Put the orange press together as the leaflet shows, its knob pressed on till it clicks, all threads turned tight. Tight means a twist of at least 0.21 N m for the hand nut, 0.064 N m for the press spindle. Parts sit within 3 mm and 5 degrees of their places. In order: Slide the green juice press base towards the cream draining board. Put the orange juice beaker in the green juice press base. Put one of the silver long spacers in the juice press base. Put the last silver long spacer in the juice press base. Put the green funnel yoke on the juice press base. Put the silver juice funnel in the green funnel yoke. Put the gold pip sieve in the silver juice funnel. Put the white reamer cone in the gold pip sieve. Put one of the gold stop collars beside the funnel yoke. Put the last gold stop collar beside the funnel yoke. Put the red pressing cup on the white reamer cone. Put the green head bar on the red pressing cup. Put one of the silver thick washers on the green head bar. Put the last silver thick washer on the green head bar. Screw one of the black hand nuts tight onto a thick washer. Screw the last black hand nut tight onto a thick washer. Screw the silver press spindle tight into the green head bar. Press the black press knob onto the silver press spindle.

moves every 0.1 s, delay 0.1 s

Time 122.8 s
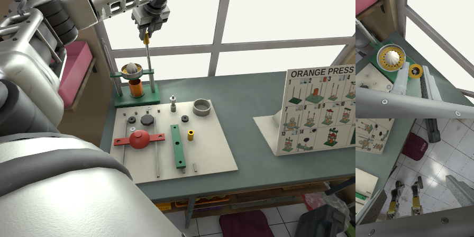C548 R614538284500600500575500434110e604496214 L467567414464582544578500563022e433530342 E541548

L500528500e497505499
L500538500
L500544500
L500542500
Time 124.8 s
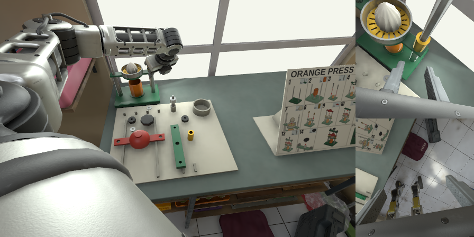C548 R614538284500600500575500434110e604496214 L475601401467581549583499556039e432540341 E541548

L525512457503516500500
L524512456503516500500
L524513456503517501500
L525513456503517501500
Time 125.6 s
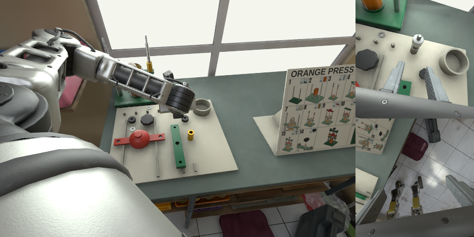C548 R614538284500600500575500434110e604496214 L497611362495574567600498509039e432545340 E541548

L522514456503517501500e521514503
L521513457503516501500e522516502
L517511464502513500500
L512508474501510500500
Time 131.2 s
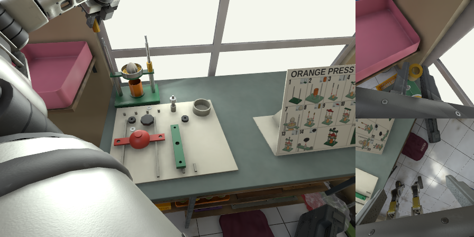C548 R614538284500600500575500434110e604496214 L423555412443571541559500581021e413529331 E541548

L509504492
L510504491
L509505493
L505508496
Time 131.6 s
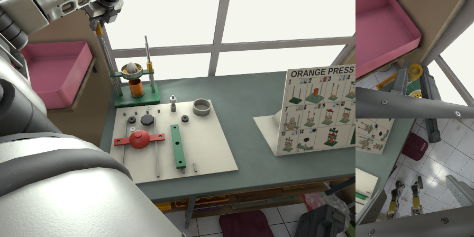C548 R614538284500600500575500434110e604496214 L427556409443571542559500581021e413530331 E541548

L502511499
L500513500
L499514500
L500513500
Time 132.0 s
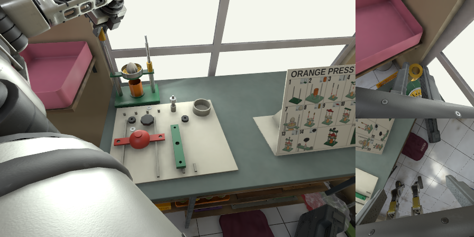C548 R614538284500600500575500434110e604496214 L428561408443571541559500581021e413531331 E541548

L500513499
L500513500
L500514500
L500521500
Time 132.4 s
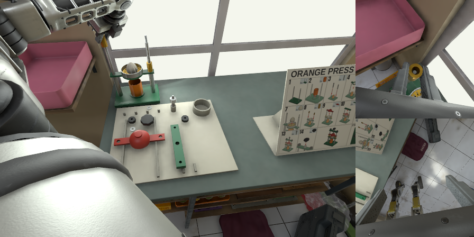C548 R614538284500600500575500434110e604496214 L427567408443571542559500581021e412531331 E541548

L501529500
L500538500
L500544500
L500542500
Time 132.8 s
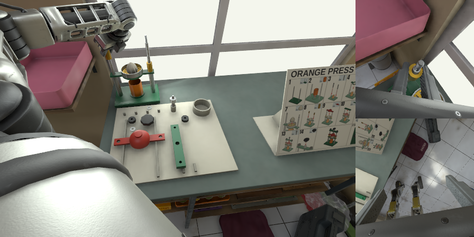C548 R614538284500600500575500434110e604496214 L427581408443571542559500581021e413533331 E541548

L500535500
L501525500
L500517500
L500509500
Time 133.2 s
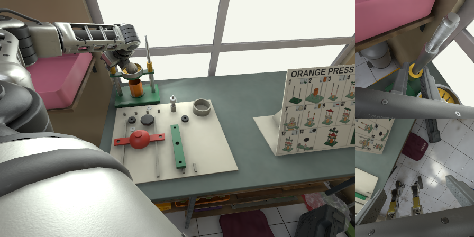C548 R614538284500600500575500434110e604496214 L428595408443571541559500581021e415536332 E541548

hold
hold
L501501500500500500517
hold
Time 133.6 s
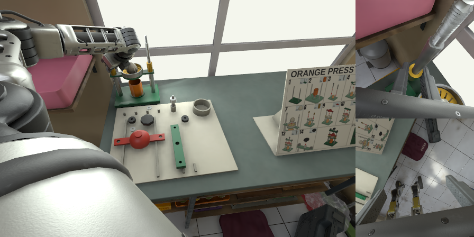C548 R614538284500600500575500434110e604496214 L427597408443571542559500581024e415537332 E541548

L500500500
R500500500
L503495497
L511488492
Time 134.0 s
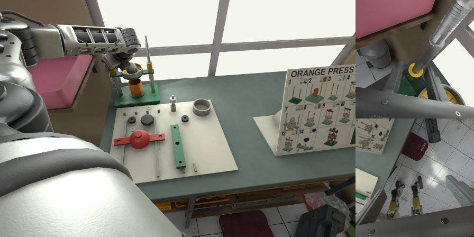C548 R614538284500600500575500434110e604496214 L428597408443571542559500581038e415537332 E541548

L514484488500498499500
L513486485500496499500
L509493483501492498500
L504501481502487496500
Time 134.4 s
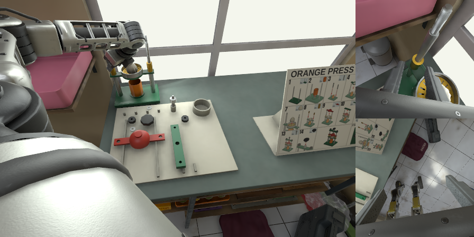C548 R614538284500600500575500434110e604496214 L434591402442571539553498584038e414536332 E541548

L500506480502484495500e500497501
L497509481502483494500
L496510482502483494500
L495511481502483495500
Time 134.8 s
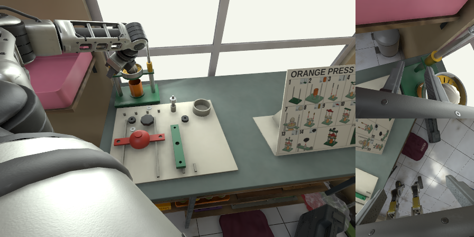C548 R614538284500600500575500434110e604496214 L433594394440575528534492594038e414535332 E541548

L496511482502483495500
L497511482502483495500
L498510482502483495500
L500510481502483494500
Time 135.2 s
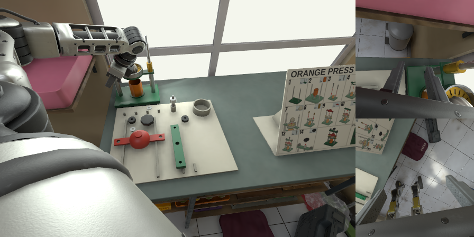C548 R614538284500600500575500434110e604496214 L431598386440579515508487599038e413535331 E541548

L502509481502483494500
L504509481502483495500
L506508480502483495503
L508507479502483494500
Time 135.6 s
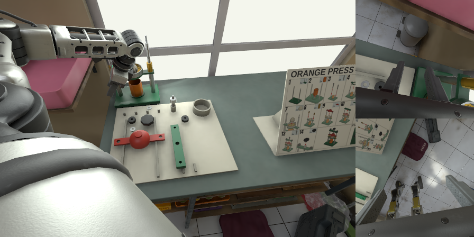C548 R614538284500600500575500434110e604496214 L433602378445583503481484597039e412536330 E541548

L509507479502483494500
L511506479502483495500
L514505479502483495500
L516505478502483494500
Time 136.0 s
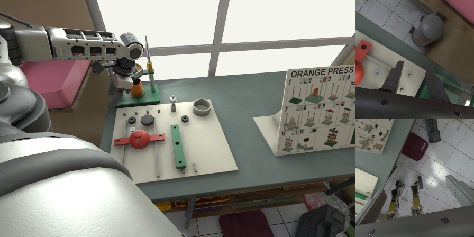C548 R614538284500600500575500434110e604496214 L437605368452588492455484588041e410535329 E541548

L516504478502483494500
L516503479502483495500
L517503481502483495500
L517502483502483494500
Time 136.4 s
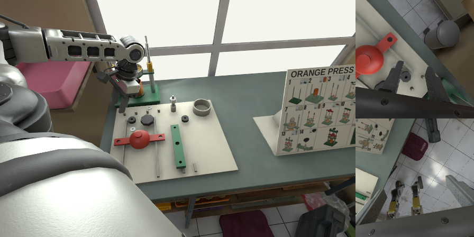C548 R614538284500600500575500434110e604496214 L445607358464592483431486571041e408535327 E541548

L516501484502483494500
L516501484502483495500
L516502485502483495500
L516501487502483494500
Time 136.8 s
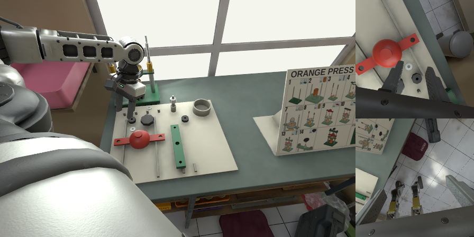C548 R614538284500600500575500434110e604496214 L451607352475595479416489553041e407534326 E541548

L516500488503483494500
L515500489503483495500
L514499490502484495500
L513499491501485495500
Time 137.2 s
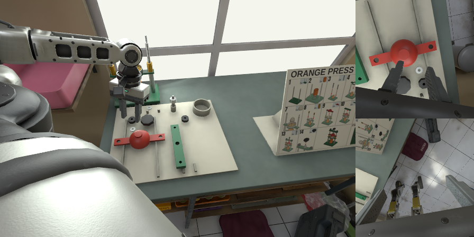C548 R614538284500600500575500434110e604496214 L458608347488597479404495529041e405533324 E541548

L511499493501488496500
L507500496501492497500
L504500498501496498500
hold
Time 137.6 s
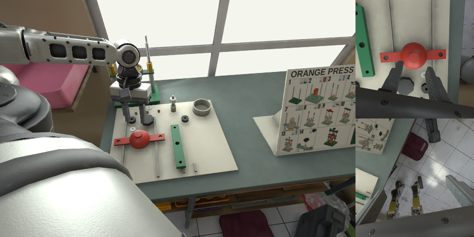C548 R614538284500600500575500434110e604496214 L462607344497598479401500513041e403532323 E541548

hold
hold
L499511497
L499523493
L499529492
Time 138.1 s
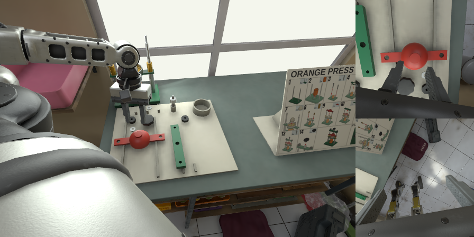C548 R614538284500600500575500434110e604496214 L462609343498598479401500513041e403532323 E541548

L499529493500499500500
L499523495
L500516497
L500508498
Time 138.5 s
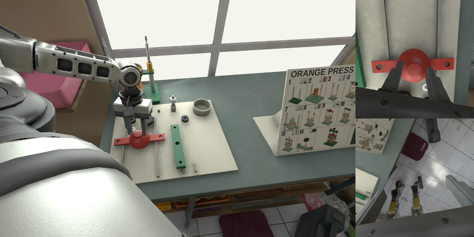C548 R614538284500600500575500434110e604496214 L462621340498598479401500512041e405534324 E541548

hold
L500500500
L500500500500500500460
hold
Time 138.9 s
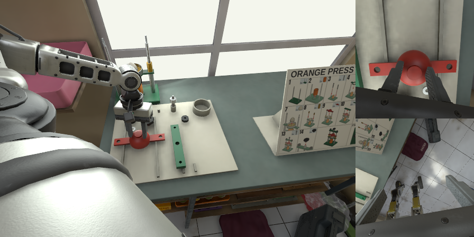C548 R614538284500600500575500434110e604496214 L462623340498598479401500512041e405535325 E541548

hold
L500500500
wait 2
L500490501500502500500
L501481502500504500500
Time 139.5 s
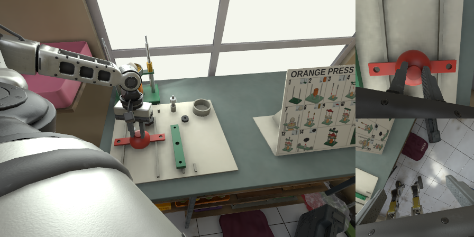C548 R614538284500600500575500434110e604496214 L462623340498598479401500512027e405535325 E541548

L503479505500508500500
L505480507500514500500
L506483509500517500500
L506484510500518500500
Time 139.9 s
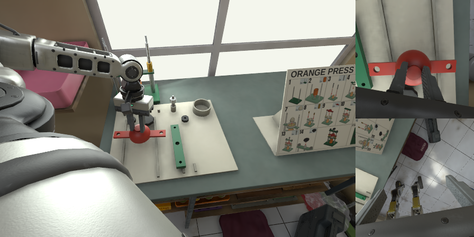C548 R614538284500600500575500434110e604496214 L463615342495598480403500525027e405534324 E541548

L506486510500518500500
L507486510500519500500
L507486510501519500500
L507487510501518500500
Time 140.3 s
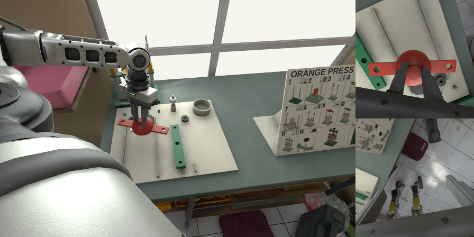C548 R614538284500600500575500434110e604496214 L466609346490598482414500551027e408535327 E541548

L506488509500518500500e508499508
L506488509500518500500e509497508
L506487510500518500500
L506487510500519500500
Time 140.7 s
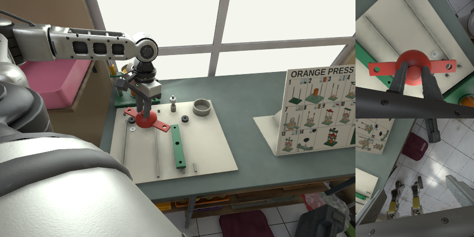C548 R614538284500600500575500434110e604496214 L468604350485598486431500573027e412535330 E541548

L506487511500519500500
L506488510500518500500
L505488510500518500500
L504487511500518500500
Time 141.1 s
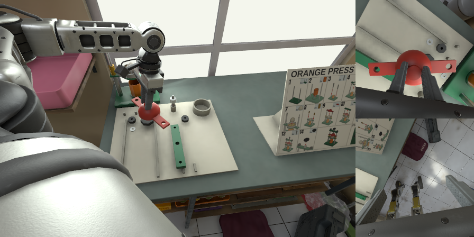C548 R614538284500600500575500434110e604496214 L471598355481598490455500589027e415535332 E541548

L504487510500518500500
L503487510500518500500
L503487511501519500500
L503487511501519500500
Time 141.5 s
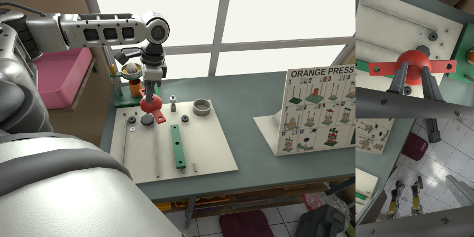C548 R614538284500600500575500434110e604496214 L473592360479598496485500599027e418534334 E541548

L503487510500518500500
L501487510500518500500
L500487511500518500500
L500487511500518500500
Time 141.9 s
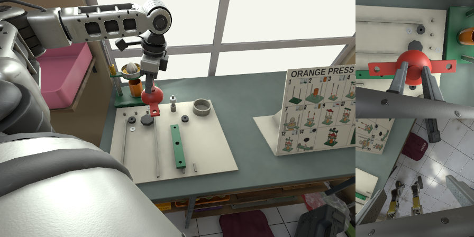C548 R614538284500600500575500434110e604496214 L473588364479598502510500600027e418534335 E541548

L500487511500519500500
L499487511500519500500
L497486511500518500500
L496486512500518500500
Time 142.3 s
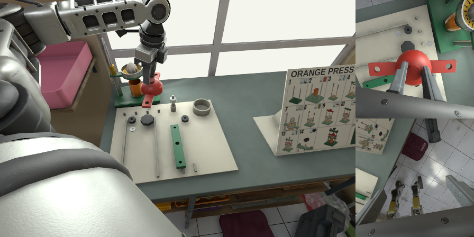C548 R614538284500600500575500434110e604496214 L473582369480598508537500593027e419533335 E541548

L495486513500518500500
L495485514501519500500
L494485515501519500500
L492485516500518500500
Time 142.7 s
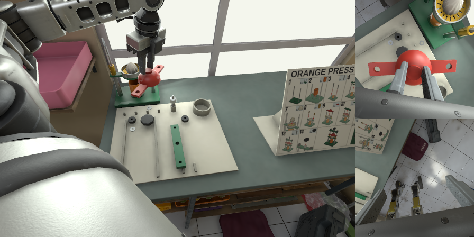C548 R614538284500600500575500434110e604496214 L471576375483598513562500579027e417532334 E541548

L491484518500518500500
L491483519500519500500
L490483519500519500500
L489484519500518500500
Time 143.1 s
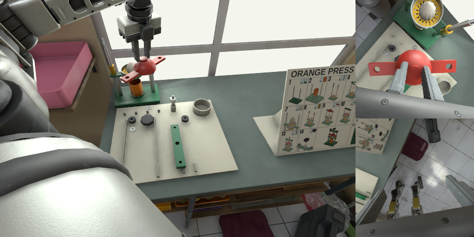C548 R614538284500600500575500434110e604496214 L468570382488598517581500559027e416531333 E541548

L488483521501518500500
L488482522501519500500
L487482522500519500500
L487482522500519500500e505492502
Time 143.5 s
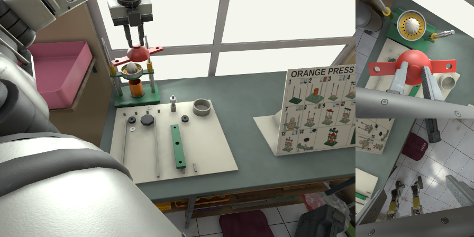C548 R614538284500600500575500434110e604496214 L462563392493598520594500534027e416530333 E541548

L486482522500519501500
L485482523501518501500
L487484521501516500500
L489486517500514500500
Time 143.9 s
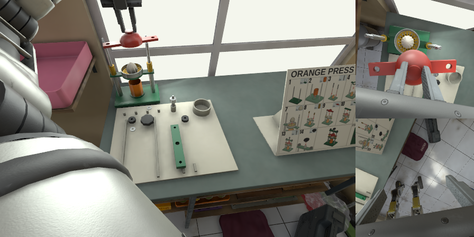C548 R614538284500600500575500434110e604496214 L456555402498598521600501506027e419527335 E541548

L492490512500510500500
L495493507501506500500
L498496503
hold
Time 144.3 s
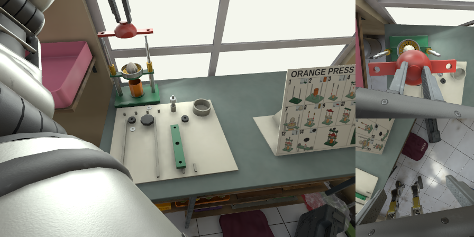C548 R614538284500600500575500434110e604496214 L452551407502598521600500491027e422525336 E541548

hold
L496502505
L492503509499500500500
L491504510
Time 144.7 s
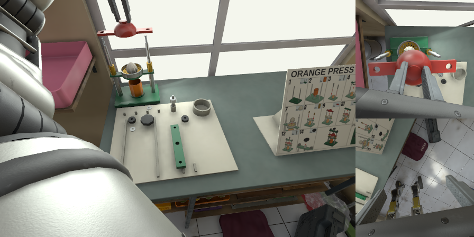C548 R614538284500600500575500434110e604496214 L452551409502598522600500490027e422525337 E541548

L493503508
L496506505
L498509502
L499511500500499500500
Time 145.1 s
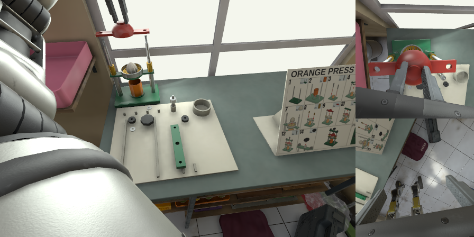C548 R614538284500600500575500434110e604496214 L449554412502598521599500490027e424525338 E541548

L500511499
L501510499
L501510499
L500511500
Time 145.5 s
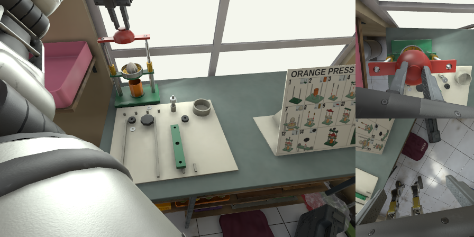C548 R614538284500600500575500434110e604496214 L449559412502598521600500491027e423527337 E541548

L499511500
L500513500
L500517499
L501528500
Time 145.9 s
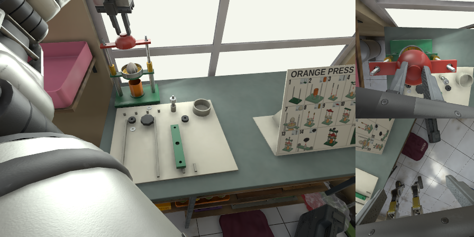C548 R614538284500600500575500434110e604496214 L448563413503598521600499491027e421528337 E541548

L502538503
L505543505
R501502506 L505553505
L500506507498500500500
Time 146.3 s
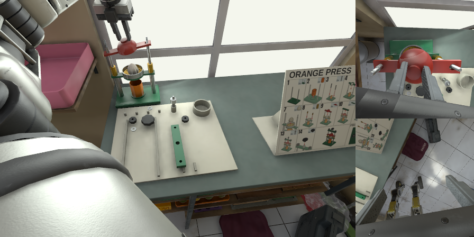C547 R614538285500600501575501434110e604497216 L448567414504597524600498492027e419530338 E541548

R500502511 L500506508
hold
R500497499 L502507501
hold
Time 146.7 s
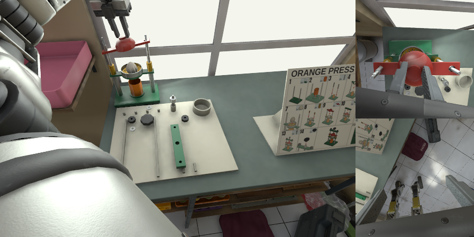C548 R614537284500600501575500434110e604496214 L447566413505597523600496492027e419530336 E541548

L501506501
hold
L500505501
L500504501
L500503501
L499502501
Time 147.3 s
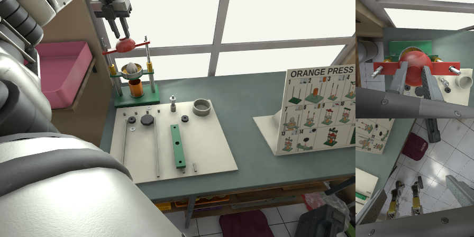C548 R614538284500600500575500434110e604496214 L447566413505597523600496492027e419530335 E541548

L499502500500500502510
L499502500500500502508
L500502501500501501500
L499502501499501497500
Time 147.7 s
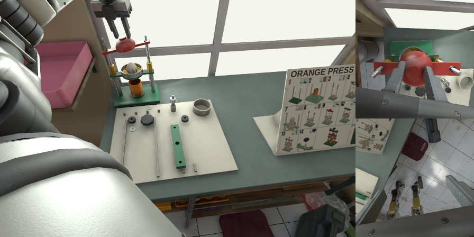C548 R614538284500600500575500434110e604496214 L447566413504597522600497492035e419530335 E541548

L499503500498501494500
L499503500497501492500
L499502500497501492500
L499502500498500495500
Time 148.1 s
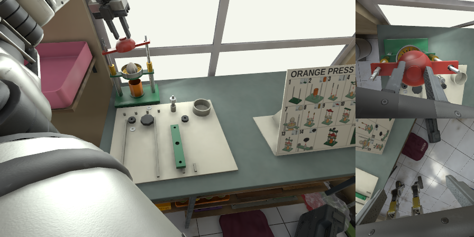C548 R614538284500600500575500434110e604496214 L447566413514597519599487490035e419530335 E541548

hold
hold
L500501500500500500465
hold
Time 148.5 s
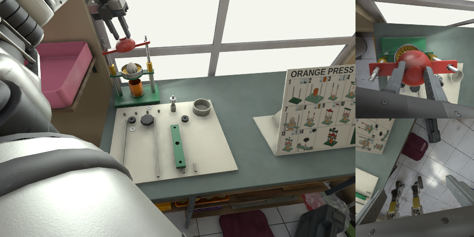C548 R614538284500600500575500434110e604496214 L447567413518597518598484491035e419530335 E541548

hold
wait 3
L500500500500500503500
L501498500501500506500
L502496500502501508500
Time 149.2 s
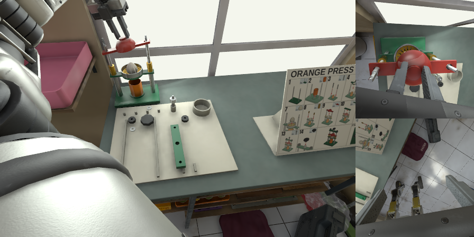C548 R614538284500600500575500434110e604496214 L447566413517597518598484491027e419530335 E541548

L503494500502501508500
L503495500502500506500
L503496500501500505500
L501497500501500504500
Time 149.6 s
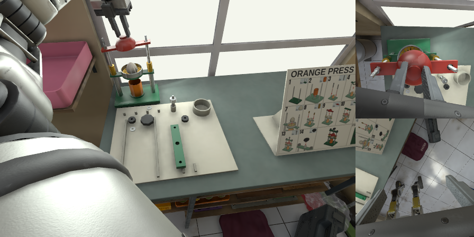C548 R614538284500600500575500434110e604496214 L448565412507598520599495490027e420529336 E541548

L501499500501500503500
L501501500500500502500
L501502500500500502500
L501503500500500502500
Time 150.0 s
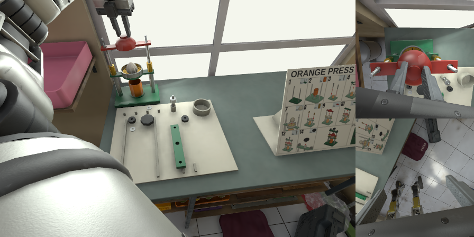C548 R614538284500600500575500434110e604496214 L448565412502598521599500490027e421529336 E541548

L501503500500500502500
hold
hold
hold
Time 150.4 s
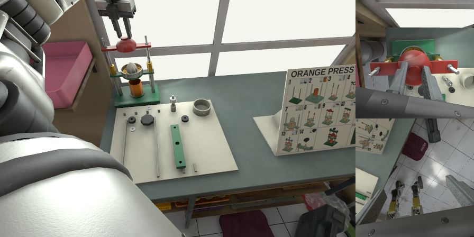C548 R614538284500600500575500434110e604496214 L449566412499598521599503490027e422530336 E541548

L500506499500500501500
L500513499500500502500
L500519499
L500521499
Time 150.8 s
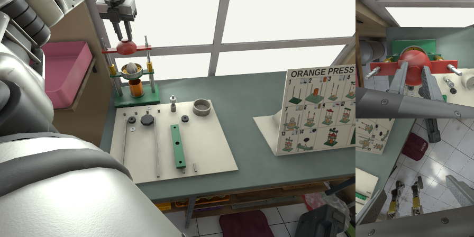C548 R614538284500600500575500434110e604496214 L449569412498598521599505490027e421530336 E541548

L500522499
L500521499
L500517500e498501499
L500512500e498498499
